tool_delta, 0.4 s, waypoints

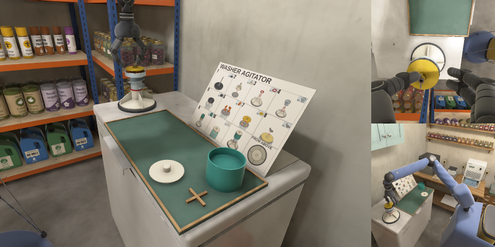R -252 223 1043, 0 100 1, -85 0 -52, 59, tips 0 -41 167, 15 41 169, -15 40 169. Base. Camera 453, 2 46 89, 100 -4 0

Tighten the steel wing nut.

R503529500500500496501t500499501i500499500m500500500 B500500500
